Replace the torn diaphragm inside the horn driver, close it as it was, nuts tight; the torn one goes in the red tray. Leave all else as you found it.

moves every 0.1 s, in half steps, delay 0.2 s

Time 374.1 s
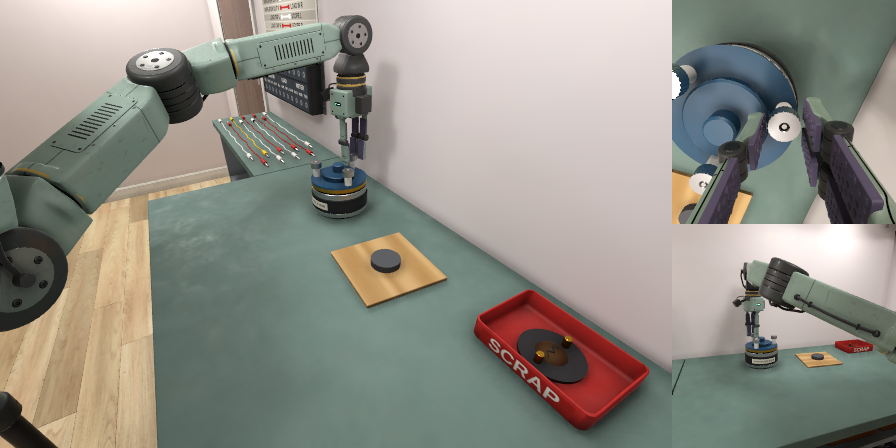C532 R509567443499600500564500577030e430519401

R500500500501426498500
R500500500500468500500
hold
R500500500500500500488
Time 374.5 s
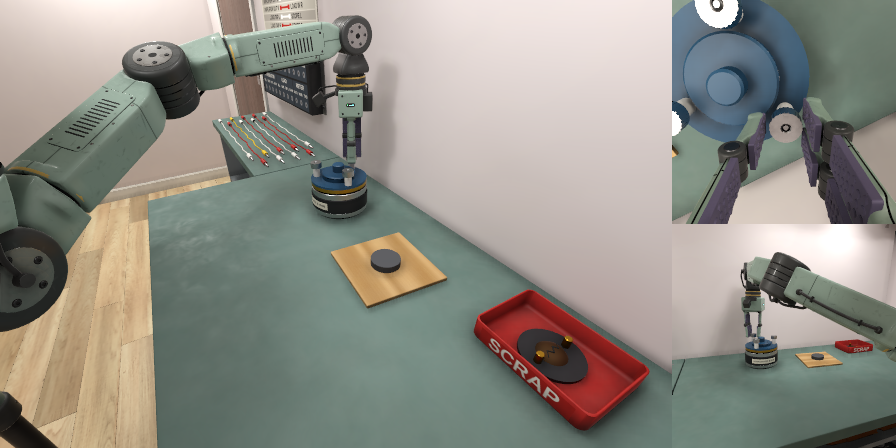C532 R509567443500600501507499600030e430517401

R500500500
hold
hold
R501500498500502500500
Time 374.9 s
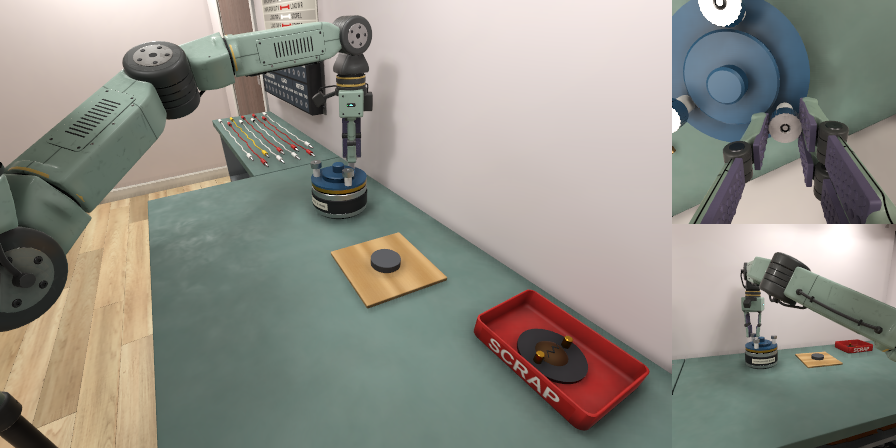C532 R509567443500600501504499600023e430517401

R501500498500536500500
R501500498500582500500
R501500498500608500500
R500500500500614500500
